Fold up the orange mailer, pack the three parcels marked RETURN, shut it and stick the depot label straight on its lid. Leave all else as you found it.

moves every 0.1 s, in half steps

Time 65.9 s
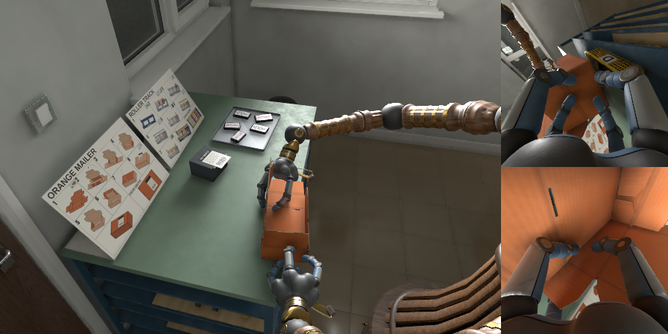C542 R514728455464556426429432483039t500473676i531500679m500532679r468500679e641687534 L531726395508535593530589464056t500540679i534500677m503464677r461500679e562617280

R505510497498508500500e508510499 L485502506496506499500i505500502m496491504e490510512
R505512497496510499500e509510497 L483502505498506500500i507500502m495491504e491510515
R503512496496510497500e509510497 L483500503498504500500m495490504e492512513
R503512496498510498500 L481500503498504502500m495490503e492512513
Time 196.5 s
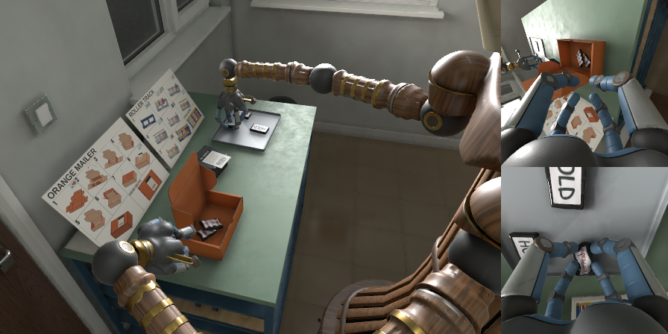C542 R475729586500600500409500458044t500470678i528500677m501534678r469500678e568647539 L449686386520571568553550432034t500527678i526500678m500473679r473500679e517655276

R504468499
R504454499
R502446500m499497499e483466493
R500448502t500501500e476466486
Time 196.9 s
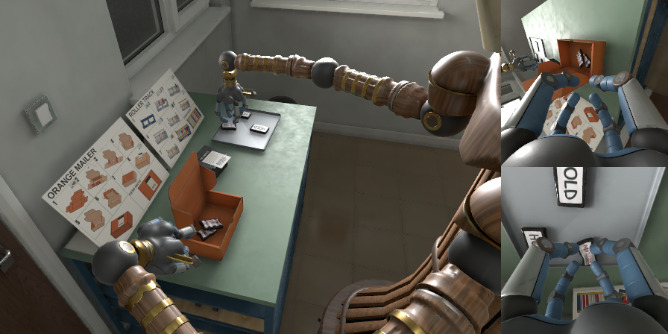C542 R475721587500600500409500458039t500473677i527500677m501531677r471500677e569643541 L449686386520571568553550432034t500527678i526500678m500473679r473500679e517655275

R500466502t500499502i502500502m499501501r498500502e477486482
R500488498t500501502i500500502m500498502r501500502
Rt500502501i499500502
R505500497t500503500i496500500m500496500r504500500
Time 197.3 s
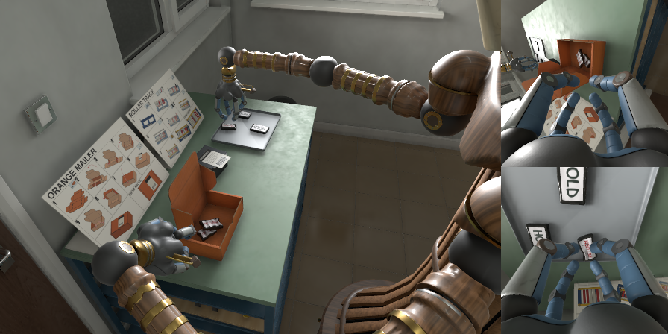C542 R474717587500600500409500458037t500473679i528500679m500530679r471500679e568640540 L449686386520571568553550432034t500527678i526500678m500473679r473500679e517655276

Rt500501500i499500500r502500500
Rt500503499i496500498m500495498r505500498
Rt500501500i499500500m500498500r502500500
Rt500502499i498500499m500498499r503500499
Rt500503499i496500499m500497499r504500499
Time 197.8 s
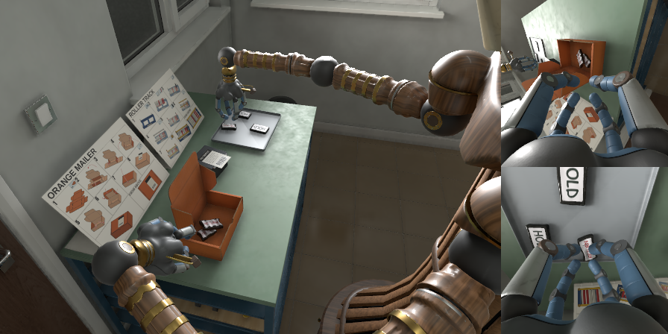C542 R474717587500600500409500458030t500476678i524500678m500525678r475500678e568640540 L449686386520571568553550432034t500527678i526500678m500473679r473500679e517655276

R504500499t500500501i501500500m500500501r501500500
R506500501t500498501i501500501m500500501r499500501
hold
hold
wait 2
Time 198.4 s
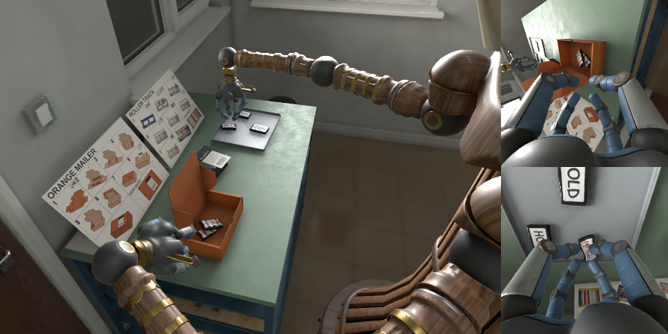C542 R474718588500600500409500458031t500475679i525500679m500525679r475500679e568641540 L449686386520571568553550432034t500527678i526500678m500473679r473500679e517655276

hold
Ri501500500r499500500
Rt500494500i506500500m500506500r493500500
Rt500488500i512500500m500511500r488500500
Rt500484500i516500500m500516500r484500500
Rt500483500i518500500m500518500r482500500
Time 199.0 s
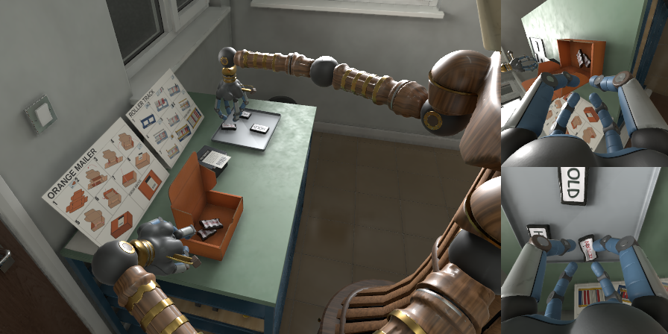C542 R474718588500600500409500458056t500461679i537500678m500537679r463500679e568641540 L449686386520571568553550432034t500527678i526500678m500473679r473500679e517655276

Rt500482499i519500500m500519500r481500500
Rt500482499i519500500m500519500r481500500
Rt500485500i516500500m500516500r484500500
hold
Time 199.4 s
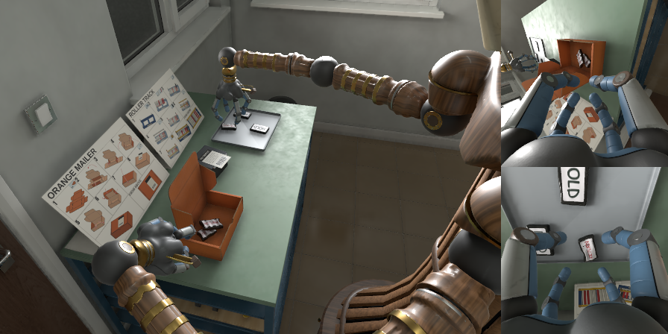C542 R474718588500600500409500458098t500440679i558500679m500558679r442500679e568641540 L449686386520571568553550432034t500527678i526500678m500473679r473500679e517655276

hold
hold
R505496497
hold
hold
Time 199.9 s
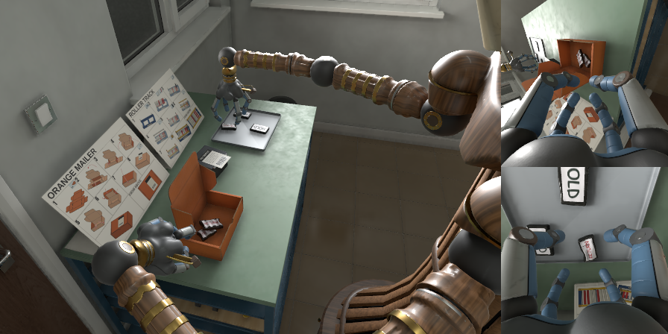C542 R474718588500600500409500458103t500438679i561500678m500561679r439500679e568641540 L449686386520571568553550432034t500527678i526500678m500473679r473500679e517655276

hold
hold
R503496496
hold
R504496499
R504496499
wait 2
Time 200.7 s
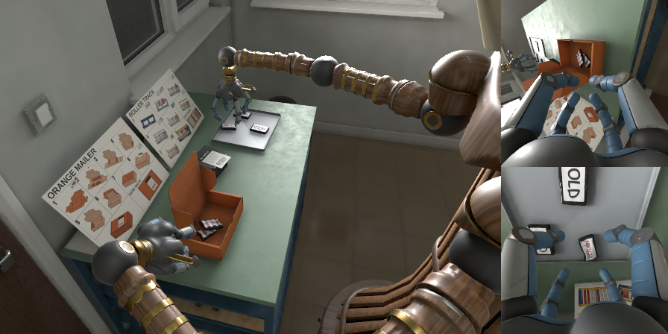C542 R474717588500600500409500458103t500438679i561500678m500561679r439500679e568640540 L449686386520571568553550432034t500527678i526500678m500473679r473500679e517655276

hold
R505496497
hold
hold
R503496496
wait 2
R504496499
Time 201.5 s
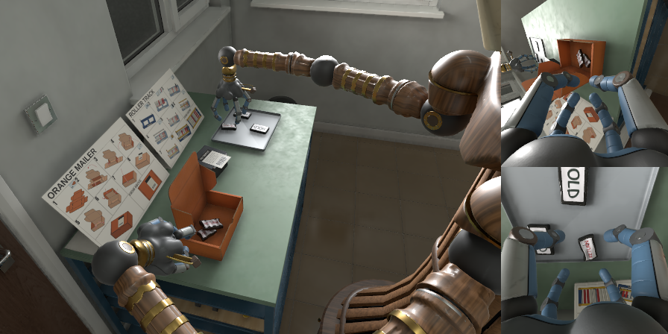C542 R474717588500600500409500458103t500438679i561500678m500561679r439500679e568640540 L449686386520571568553550432034t500527678i526500678m500473679r473500679e517655276

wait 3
R503496496
hold
R505496497
R505496497
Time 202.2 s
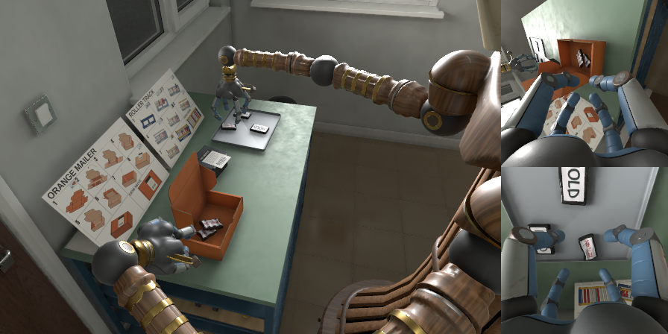C542 R474716588500600500409500458103t500438679i561500678m500561679r439500679e568640540 L449686386520571568553550432034t500527678i526500678m500473679r473500679e517655276

hold
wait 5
R504496499
hold
R505498497
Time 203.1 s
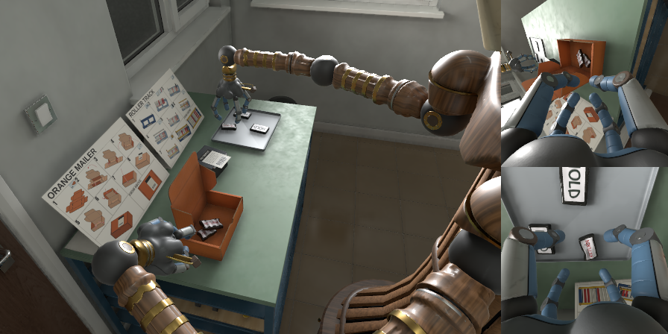C542 R474716588500600500409500458103t500438679i561500678m500561679r439500679e568640540 L449686386520571568553550432034t500527678i526500678m500473679r473500679e517655276

hold
R505500497500498500500t500503500i497500500m500497500r503500500
R505508495500488500500t500505500i496500500m500495500r505500500
R507518493500478500500t500505500i496500500
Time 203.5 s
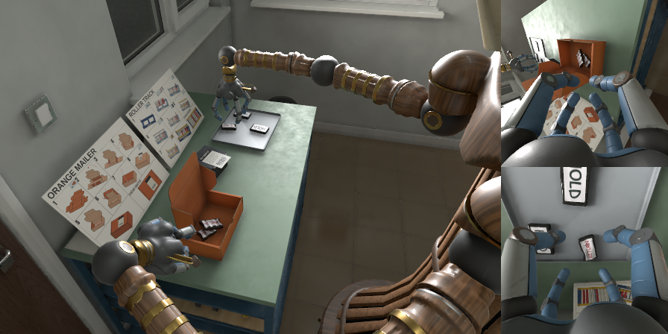C542 R475717588500600500411500454099t500441679i559500679m500559679r441500679e568641540 L449686386520571568553550432034t500527678i526500678m500473679r473500679e517655276

R507524493500474500500t500505500i495500500m500495500r505500500
R507524493502474500500i496500500m500496500r504500500
R505522493502474500500t500506499i492500499m500492499r508500499
R505522495500478500500t500501500i498500500m500499500r502500500
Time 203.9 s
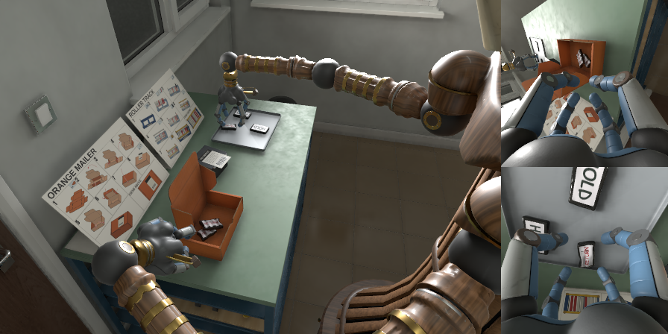C542 R476723587500600500422501437088t500446679i554500678m500553679r446500679e570644541 L449686386520571568553550432034t500527678i526500678m500473679r473500679e517655276

R503526492500486500500t500505499i494500499m500494499r506500499
R503528494t500498501i502500501m500502501r498500501
R505524497
R504518499
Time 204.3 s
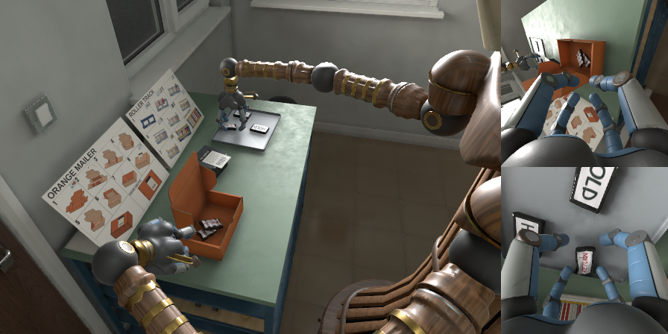C542 R476729586501600500426501432086t500447679i552500679m500552679r448500679e570647540 L449686386520571568553550432034t500527678i526500678m500473679r473500679e517655276

R504514499t500499500
R503510496m500501500r499500500
R503504496
hold
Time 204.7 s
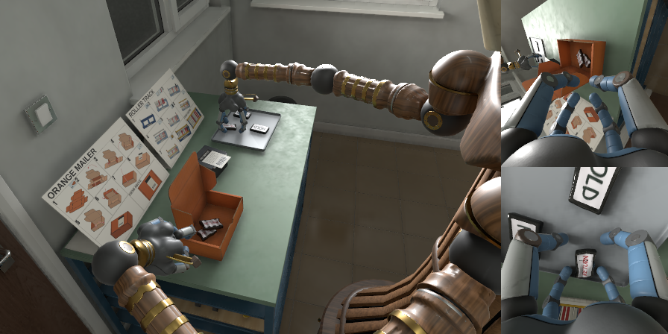C542 R476731586500600500426500433087t500446679i554500679m500553679r447500679e569648540 L449686386520571568553550432034t500527678i526500678m500473679r473500679e517655276

hold
R504500499t500504500i497500500m500497500r503500500
Rt500509500i491500500m500491500r509500500
R505498497t500512500i488500500m500488500r512500500
R505498497t500513500i488500500m500488500r512500500
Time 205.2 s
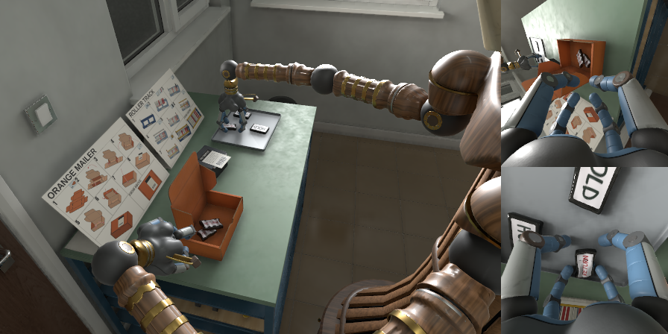C542 R476731586500600500426500433072t500454679i547500679m500546679r453500679e569648540 L449686386520571568553550432034t500527678i526500678m500473679r473500679e517655276

Rt500513500i488500500m500488500r512500500
Rt500513500i488500500m500488500r512500500
R502500498t500513500i488500500m500488500r513500500
Rt500513500i487500500m500487500r513501500
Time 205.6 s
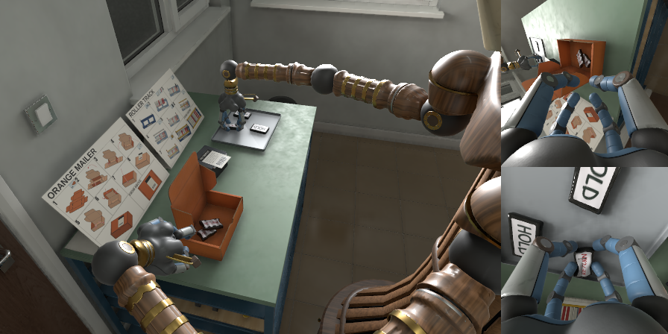C542 R476731586500600500426500433045t500469680i534500680m501534680r465499680e569648540 L449686386520571568553550432034t500527678i526500678m500473679r473500679e517655276

R505502497t500507499i487500499m499487499r514501499
Rt500507499i492500499m499492499r503501499
Rt500505498i494500497m499493497r507501497
R505506497498500500500t500508497i491500495m499490495r511500495
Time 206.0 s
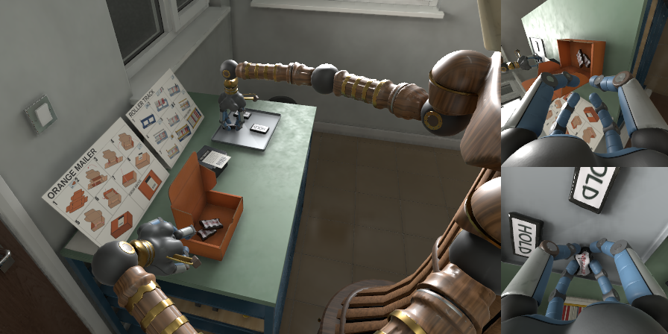C542 R476731586500600500426500433033t500476680i528500681m500529681r469500681e569648540 L449686386520571568553550432034t500527678i526500678m500473679r473500679e517655276

hold
hold
R505502497
Rm499493497
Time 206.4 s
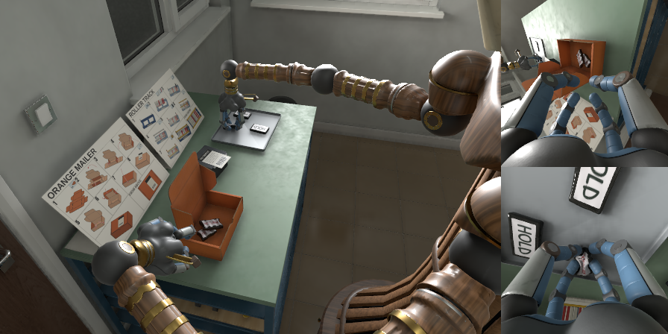C542 R476731586500600500426500433028t500479679i526500679m501527679r471500680e569648540 L449686386520571568553550432034t500527678i526500678m500473679r473500679e517655276

hold
hold
hold
hold
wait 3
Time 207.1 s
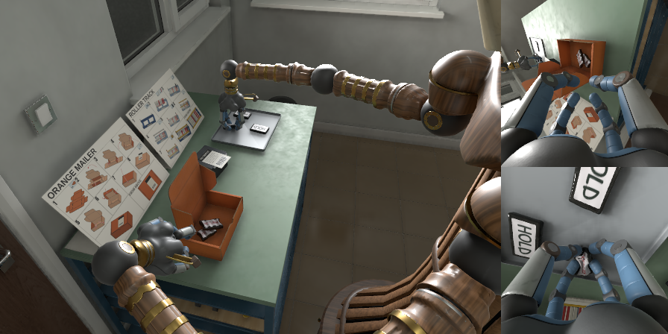C542 R476731586500600500426500433028t500479679i526500679m502527679r471500680e569648540 L449686386520571568553550432034t500527678i526500678m500473679r473500679e517655276

R505498495e495510493
R507492493
R508488491
R508484489
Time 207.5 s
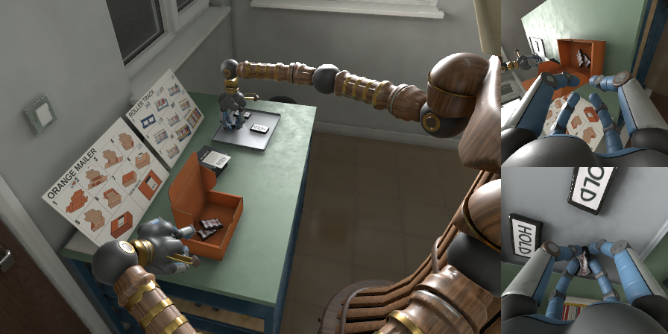C542 R476730585500600500426500432027t500480678i525500679m502526679r471499680e571649542 L449686386520571568553550432034t500527678i526500678m500473679r473500679e517656276

R515480480
R521472471
R522468465
R522466463
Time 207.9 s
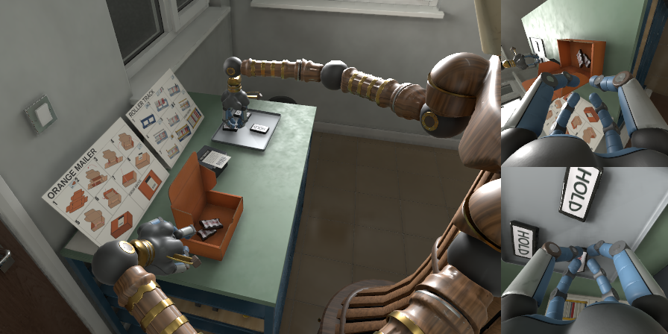C542 R480724579500600500426500433019t500483677i520500676m500521677r479499677e580648547 L449686386520571568553550432034t500527678i526500678m500473679r473500679e517656275

R520464463
R518466466t500496502i501500503m500500502r499501502e516486511
R512478478t500499500i501500500m500500501r500501500
R506490491t500501500i499500500m500499500r501500500
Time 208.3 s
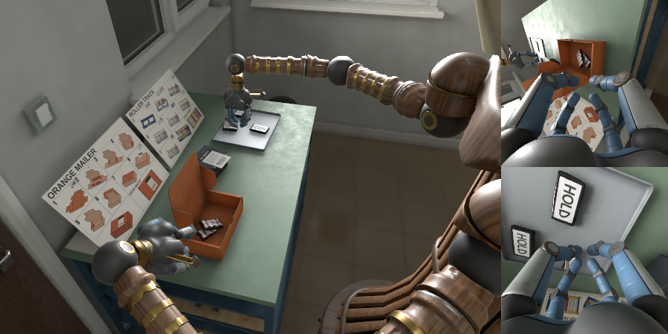C542 R483719573500600500426500433020t500481678i520500677m500520678r480500677e586646551 L449686386520571568553550432034t500527678i526500678m500473679r473500679e517656276

Rt500499500i500501500m500501500r499500500
Rt500501499i497500499m500497498r502500499
Rm500497499
Ri497500499r503500499
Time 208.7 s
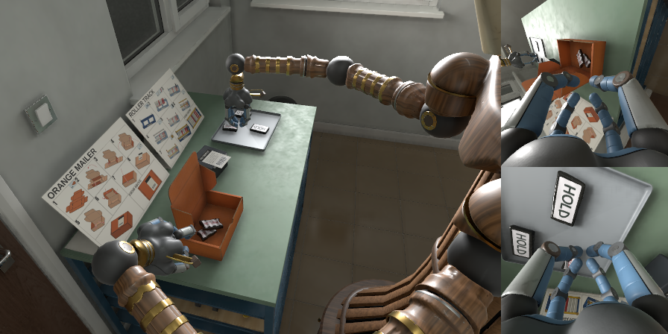C542 R483719573500600500426500433016t500482677i518500676m500518677r482500676e586646551 L449686386520571568553550432034t500527678i526500678m500473679r473500679e517656276

Rt500501500
R500498500r501500500
hold
Rt500497502i504500503m500504503r497500503
hold
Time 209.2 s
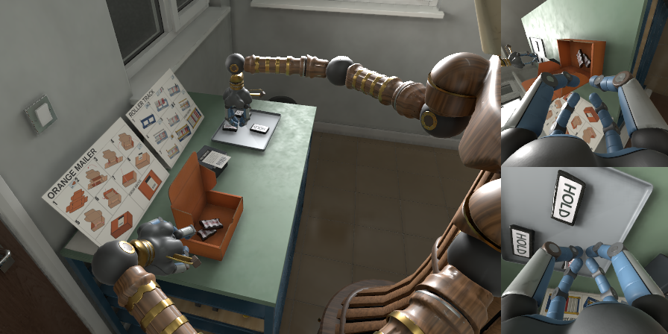C542 R483719574500600500426500433016t500482677i518500677m500518677r482500677e585646551 L449686386520571568553550432034t500527678i526500678m500473679r473500679e517656276

Ri503500502m500503502
Rr499500500
Rt500499500
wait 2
R500500498
hold
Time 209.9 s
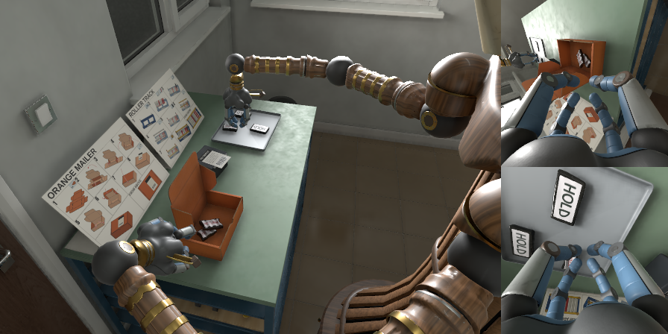C542 R483719574500600500426500433022t500479679i521500679m500521679r479500679e585646551 L449686386520571568553550432034t500527678i526500678m500473679r473500679e517656276

hold
hold
R500498500502502500500t500495500i505500500m500505500r495500500
R498498502502504500500t500490500i510500500m500510500r490500500
R497500504500504500500t500485500i515500500m500515500r485500500
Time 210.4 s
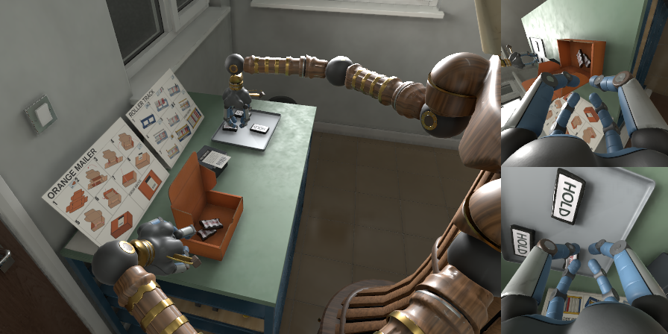C542 R482719574500600500425500434030t500475679i524500679m500524679r476500678e585646551 L449686386520571568553550432034t500527678i526500678m500473679r473500679e517656276

R497500504500504500500t500483500i518500500m500518500r482500500
R498500502500504500500t500482500i519500500m500519500r481500500
R497498504500506502500t500482500i519500500m500519500r481500500
R497498504t500483500i519500500m500519500r481500500
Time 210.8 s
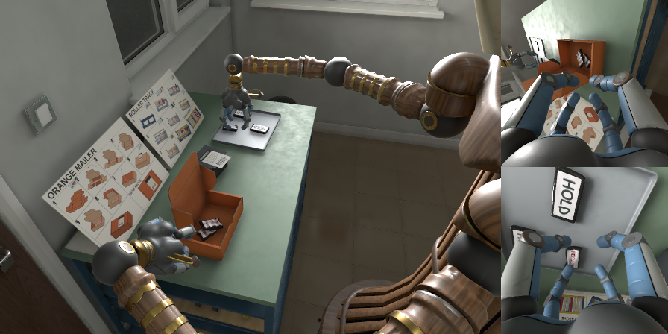C542 R481719575500600500423500437073t500453679i545500679m500546679r454500678e583646550 L449686386520571568553550432034t500527678i526500678m500473679r473500679e517656276

R497500504500504500500t500488500i514500500m500514500r486500500
R497500504500504500500t500493500
R497500504500506500500
R498498502
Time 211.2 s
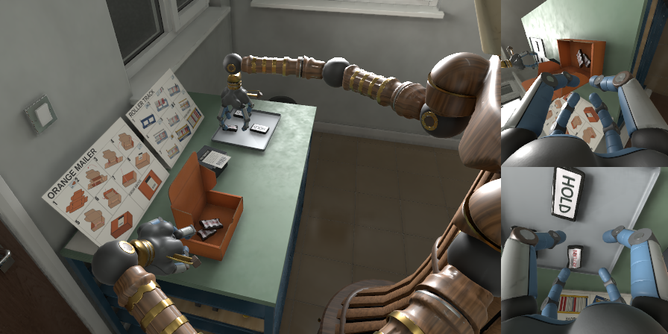C542 R480720576500600500421500439099t500441679i559500679m500559679r441500678e581646549 L449686386520571568553550432034t500527678i526500678m500473679r473500679e517656276

R498498502502504500500
R497500504502504500500
R497500504500504500500
R497500504500504500500
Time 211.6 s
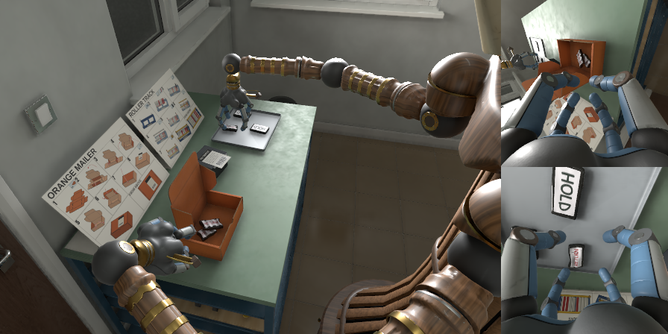C542 R479720578500600500419500442100t500440679i559500679m500559679r440500678e580646548 L449686386520571568553550432034t500527678i526500678m500473679r473500679e517656276

R499498504500506500500
R497498504
R497498504500504500500
R497500504502504500500
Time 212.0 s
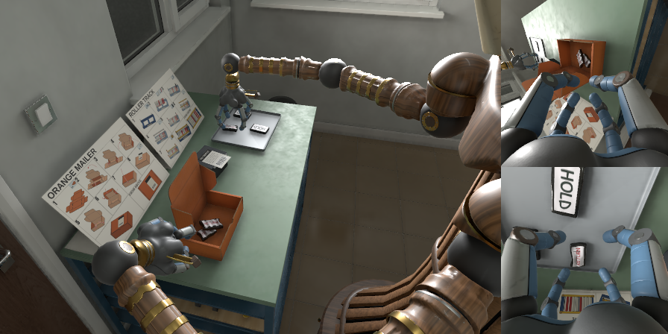C542 R478720579500600500417500445100t500440679i559500679m500559679r440500678e578646547 L449686386520571568553550432034t500527678i526500678m500473679r473500679e517656276

R498500502502504500500
R497500504500506500500
R497498504
R497498504500504500500
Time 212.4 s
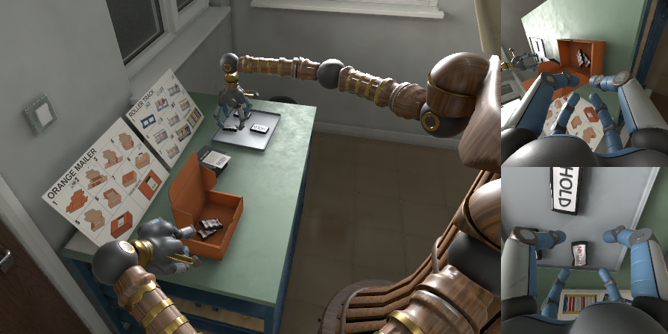C542 R477721580500600500415500448100t500440679i559500679m500559679r440500678e576646545 L449686386520571568553550432034t500527678i526500678m500473679r473500679e517656276

R497498504500504502500
R498500502502504502500
R500500502502504500500
R497500504500504500500
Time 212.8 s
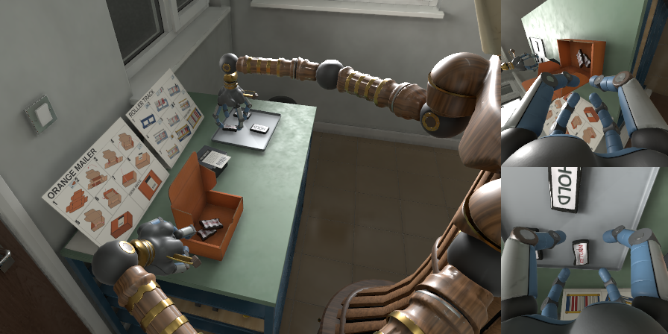C542 R476721581500600500413500450100t500440679i559500679m500559679r440500678e575646544 L449686386520571568553550432034t500527678i526500678m500473679r473500679e517656276

R497498504500506500500
R497498504
R497498504500504500500
hold
